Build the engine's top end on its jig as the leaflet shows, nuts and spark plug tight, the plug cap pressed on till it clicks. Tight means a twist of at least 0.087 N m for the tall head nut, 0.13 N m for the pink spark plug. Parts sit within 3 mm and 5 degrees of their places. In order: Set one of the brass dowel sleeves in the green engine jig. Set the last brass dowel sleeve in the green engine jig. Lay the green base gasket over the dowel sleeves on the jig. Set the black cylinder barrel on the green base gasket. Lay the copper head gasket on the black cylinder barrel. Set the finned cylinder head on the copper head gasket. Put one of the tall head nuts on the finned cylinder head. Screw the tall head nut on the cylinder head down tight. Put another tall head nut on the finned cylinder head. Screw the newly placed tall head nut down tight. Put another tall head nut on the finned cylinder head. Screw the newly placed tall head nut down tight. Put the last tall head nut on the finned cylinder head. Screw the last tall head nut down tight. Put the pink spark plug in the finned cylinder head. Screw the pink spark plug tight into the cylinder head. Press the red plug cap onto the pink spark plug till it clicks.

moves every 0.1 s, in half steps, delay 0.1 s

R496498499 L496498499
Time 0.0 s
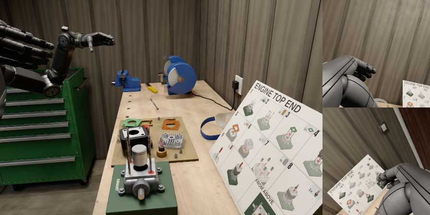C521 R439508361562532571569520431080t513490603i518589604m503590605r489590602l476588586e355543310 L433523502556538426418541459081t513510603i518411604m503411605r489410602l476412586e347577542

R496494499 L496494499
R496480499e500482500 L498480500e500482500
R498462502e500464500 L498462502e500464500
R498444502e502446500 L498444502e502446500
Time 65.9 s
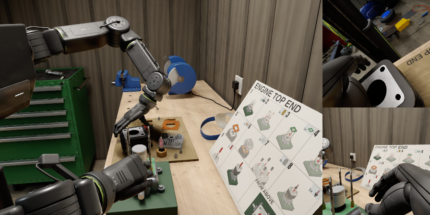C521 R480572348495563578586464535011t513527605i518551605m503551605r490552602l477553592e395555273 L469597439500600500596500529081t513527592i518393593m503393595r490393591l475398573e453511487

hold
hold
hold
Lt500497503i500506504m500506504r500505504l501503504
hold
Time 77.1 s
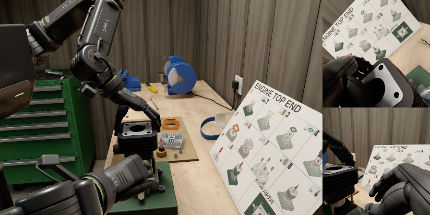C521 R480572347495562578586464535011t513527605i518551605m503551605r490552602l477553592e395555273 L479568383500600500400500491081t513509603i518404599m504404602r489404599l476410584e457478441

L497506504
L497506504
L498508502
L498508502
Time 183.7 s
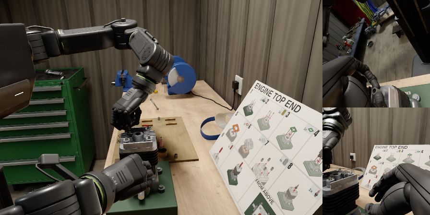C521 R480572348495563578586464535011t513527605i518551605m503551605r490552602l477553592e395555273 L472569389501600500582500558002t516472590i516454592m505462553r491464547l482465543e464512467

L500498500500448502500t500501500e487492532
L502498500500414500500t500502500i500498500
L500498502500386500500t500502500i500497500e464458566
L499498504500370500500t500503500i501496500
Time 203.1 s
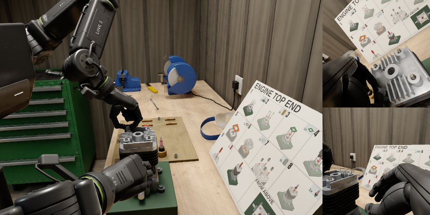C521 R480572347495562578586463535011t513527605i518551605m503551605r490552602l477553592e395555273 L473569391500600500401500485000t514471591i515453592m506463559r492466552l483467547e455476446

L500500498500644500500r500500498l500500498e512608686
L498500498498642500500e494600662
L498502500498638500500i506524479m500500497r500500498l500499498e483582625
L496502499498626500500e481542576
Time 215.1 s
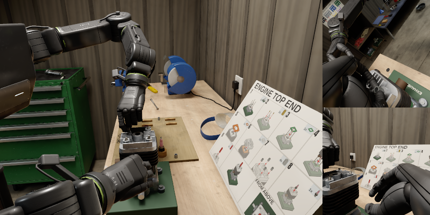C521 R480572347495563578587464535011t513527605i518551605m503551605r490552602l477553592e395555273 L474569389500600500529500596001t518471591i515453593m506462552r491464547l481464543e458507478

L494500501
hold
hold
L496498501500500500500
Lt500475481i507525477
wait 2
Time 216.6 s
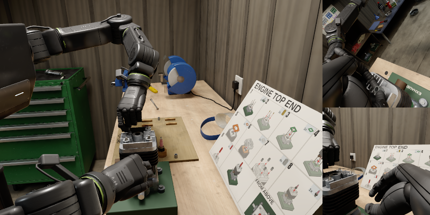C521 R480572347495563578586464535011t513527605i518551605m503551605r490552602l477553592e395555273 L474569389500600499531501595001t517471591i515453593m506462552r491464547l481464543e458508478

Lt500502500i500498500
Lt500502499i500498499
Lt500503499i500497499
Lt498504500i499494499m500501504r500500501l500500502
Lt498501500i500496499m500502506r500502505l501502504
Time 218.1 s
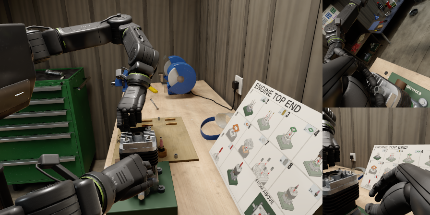C521 R480572347495563578586464535011t513527605i518551605m503551605r490552602l477553592e395555273 L474569389500600499531501595007t515475591i515446592m505464562r491466555l482466549e458508478

L496452501
L496452501
L496470501500500500500
hold
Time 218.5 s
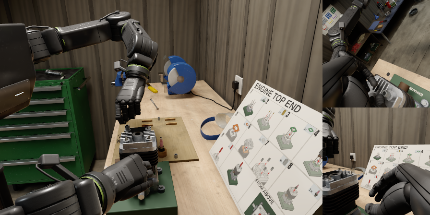C521 R480572347495563578586464535011t513527605i518551605m503551605r490552602l477553592e395555273 L473563389500600500531500595007t515475591i515446592m505464562r491466555l482467550e457505479

hold
hold
hold
L494492521500490500500t499503500i499497500
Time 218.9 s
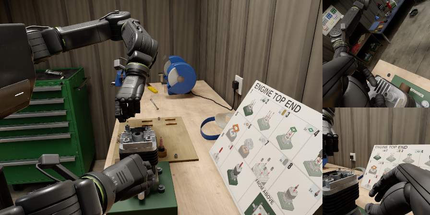C521 R480572348495563578586464535011t513527605i518551605m503551605r490552602l477553592e395555273 L473562389500600500531500595007t515475591i515446592m505464562r491466555l482467550e457505479

L489486543500478500500
L485498566500464500500e452488568
L482518580500458500500e442496576
L480536588500454500500t500501500
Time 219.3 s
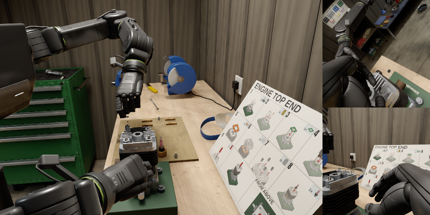C521 R480572347495562578586464535011t513527605i518551605m503551605r490552602l477553592e395555273 L472562398500600500515500599011t514477591i514443592m505464562r491466555l482467550e450503488

L482544590500452500500
L482546588500452500500
L480546588500452500500
L478544587502452500500
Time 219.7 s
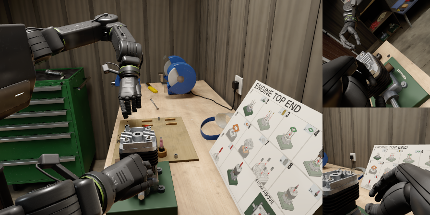C521 R480572348495563578586464535011t513527605i518551605m503551605r490552602l477553592e395555273 L469570413500600499487501599012t514478591i514443592m505464562r491466555l482467550e438508502

L478544587502452500500
L480544588502452500500
L480546588500452500500
L482546588500452500500
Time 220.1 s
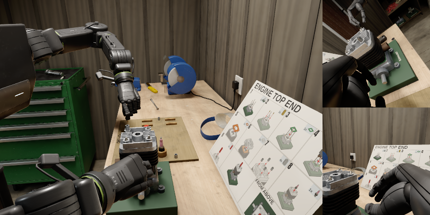C521 R480572348495563578586464535011t513527605i518551605m503551605r490552602l477553592e395555273 L466577427500600500460500592012t514478591i514443592m505464562r491466555l482467550e421516512

L480546588502452500500
L480546588502452500500e401534525
L480546588502452500500e402522519
L480546590502452500500e408510512
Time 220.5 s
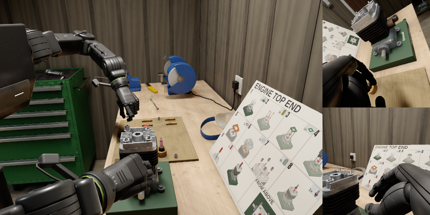C521 R480572348495563578586464535011t513527605i518551605m503551605r490552602l477553592e395555273 L463585442500600499437501577012t514478591i514443592m505464562r491466555l482467550e404523517

L480546590502452500500
L480546590502452500500
L482546588502452500500e428498502
L482546588502452500500
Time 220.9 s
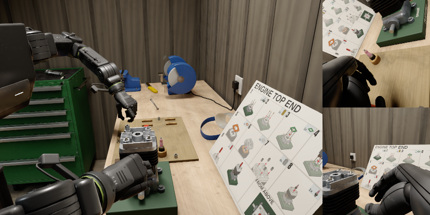C521 R480572348495563578586464535011t513527605i518551605m503551605r490552602l477553592e395555273 L460593457500600500418500557012t514478591i514443592m505464562r491466555l482467550e389524518

L481544586500454500500
L483536572500460500500
L487528555500470500500e470500496
L491516533502482498500e488496498
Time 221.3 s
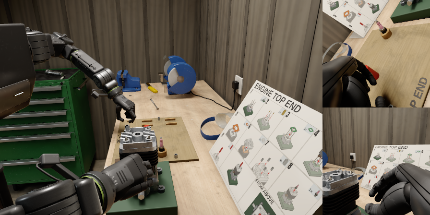C521 R480572348495563578586464535011t513527605i518551605m503551605r490552602l477553592e395555273 L457600470500600499407500536012t514478591i514443592m505464562r491466555l482467550e380524517

hold
hold
hold
hold
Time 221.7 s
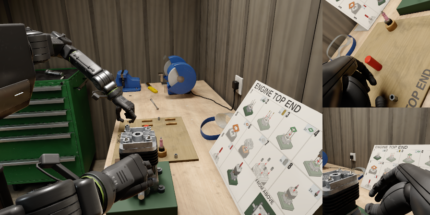C521 R480572348495563578586464535011t513527605i518551605m503551605r490552602l477553592e395555273 L457601472500600500405500532012t514478591i514443592m505464562r491466555l482467550e380523517

hold
hold
L498498498
hold
hold
L498498498
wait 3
L498522500
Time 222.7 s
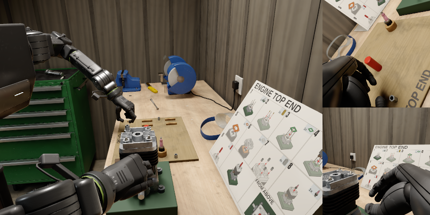C521 R480572348495563578586464535011t513527605i518551605m503551605r490552602l477553592e395555273 L457601471500600500405500532012t514478591i514443592m505464562r491466555l482467550e380523517

L500544500e536504503
L500556500500498500500e548498506
L500552500e548500504
L498538500e538498502
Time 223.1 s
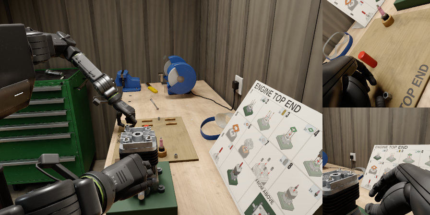C521 R480572348495563578586464535011t513527605i518551605m503551605r490552602l477553592e395555273 L458609471500600500405500532012t514478591i514443592m505464562r491466555l482467550e386524518

L496528499e526500501
Le514500501
hold
hold
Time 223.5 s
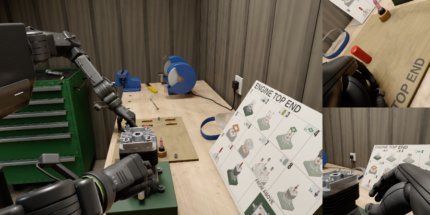C521 R480572348495563578586464535011t513527605i518551605m503551605r490552602l477553592e395555273 L457612471500600500405500532012t514478591i514443592m505464562r491466555l482467550e389524518

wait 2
L498500500
L498504500
L500506500
L500506500e516494501
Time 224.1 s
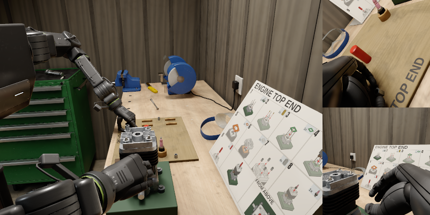C521 R480572348495563578586464535011t513527605i518551605m503551605r490552602l477553592e395555273 L457613471500600500405500531012t514478591i514443592m505464562r491466555l482467550e390524518

L500506500
hold
hold
hold
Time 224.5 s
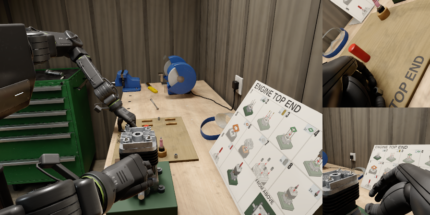C521 R480572348495563578586464535011t513527605i518551605m503551605r490552602l477553592e395555273 L457614471500600500405500531012t514478591i514443592m505464562r491466555l482467550e391523518

hold
Lt501495500i501505500
L498500498
Lt500496500i500505500
Lt500498500i500505500
Li501505500
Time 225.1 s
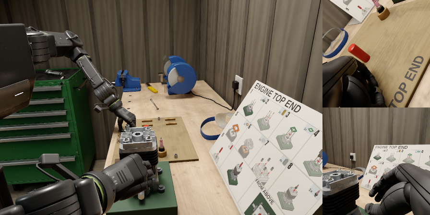C521 R480572348495563578586464535011t513527605i518551605m503551605r490552602l477553592e395555273 L458614471500600500405500532005t515473591i515448592m505464562r491466555l482467550e392523518

Lt500498500i501506500
Lt500498500i501506500
Lt500500499i500501499
Lt500497497i500503497m500500498r500500499l501500499
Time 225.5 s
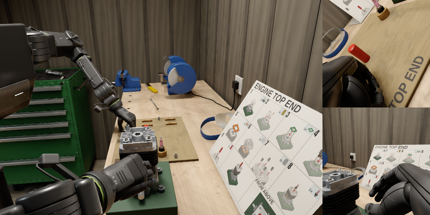C521 R480572348495563578586464535011t513527605i518551605m503551605r490552602l477553592e395555273 L458614471500600500405500532002t515473591i516453593m505464562r491466555l482467550e392523518

L498502502m500500497r500500497l501500498
Lt501495498i501505498
L498500500m500500497l501500498
Lr500500498l500500498
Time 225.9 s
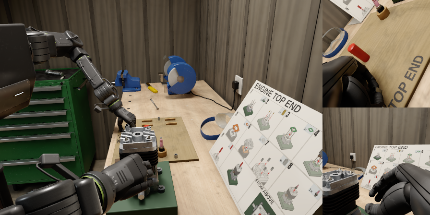C521 R480572348495563578586464535011t513527605i518551605m503551605r490552602l477553592e395555273 L458614471500600500405500532001t515472590i516454591m505464560r491466553l482467548e392523518

Lm500500497r500500498
L498500500r500500498l500500498
hold
Lm500499498r500499498l501499499
L498502500
hold
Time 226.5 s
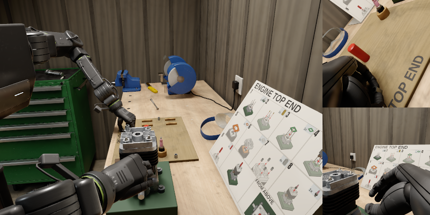C521 R480572348495563578586464535011t513527605i518551605m503551605r490552602l477553592e395555273 L458614471500600500405500531001t515472590i516454592m505463555r492466549l482466545e392523518

L498500500r500499499l500499499
hold
hold
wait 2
L498484500
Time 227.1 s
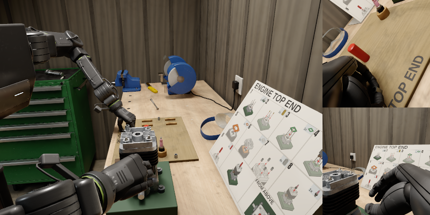C521 R480572348495563578586464535011t513527605i518551605m503551605r490552602l477553592e395555273 L458614471500600500405500531001t515472590i516454592m505463555r492465549l482465544e392523518

L498470500e491482502
L498456500
L498452500
L498448498
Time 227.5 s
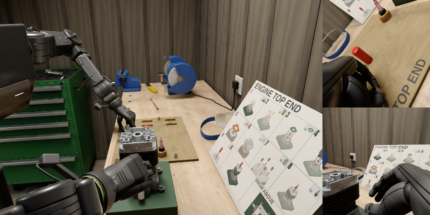C521 R480572348495563578586464535011t513527605i518551605m503551605r490552602l477553592e395555273 L457610471500600500405500531001t515472590i516454592m505463555r492465549l482465544e389520518

L501446494
L511438476500498502500
L525434456500494502500
L541434429500490500500
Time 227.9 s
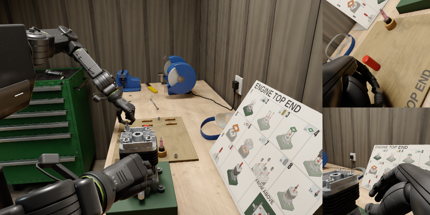C521 R480572348495563578586464535011t513527605i518551605m503551605r490552602l477553592e395555273 L459600470500600500405500531001t515472590i516454592m505463555r492465549l482465544e388518518

L553440407500486500500
L560444392500484500500
L562446386500482500500
L562446386500484498500
